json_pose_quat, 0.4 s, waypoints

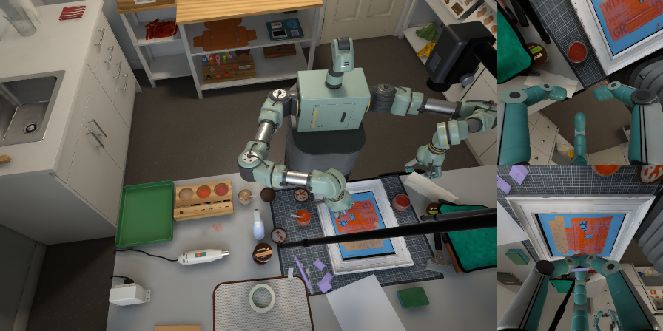R 485 0 209, -3 34 -94, -91 38 17, 1, tips 0 -8 146, 6 1 145, -10 7 147. L 331 328 220, 0 0 -100, 10 -100 0, 44, tips 0 30 133, 26 -15 133, -26 -15 133. Base. Camera 950 -287 1280, -53 -5 -84, 0 100 -7
{"right": {"position": [0.485, 0.000, 0.209], "rotation": [0.079, -0.534, 0.828, 0.154], "gripper": 0.001, "thumb": [0.000, -0.008, 0.146], "index": [0.006, 0.001, 0.145], "middle": [-0.010, 0.007, 0.147]}, "left": {"position": [0.331, 0.328, 0.220], "rotation": [0.001, 0.999, 0.048, 0.001], "gripper": 0.044, "thumb": [0.000, 0.030, 0.133], "index": [0.026, -0.015, 0.133], "middle": [-0.026, -0.015, 0.133]}, "base": [0.000, 0.000, 0.000]}

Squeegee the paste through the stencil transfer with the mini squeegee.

{"right": {"position": [0.475, 0.056, 0.144], "gripper": 0.000, "thumb": [0.000, 0.002, 0.140], "index": [-0.008, -0.004, 0.137], "middle": [0.006, -0.005, 0.137]}, "left": {"middle": [-0.026, -0.016, 0.133]}}
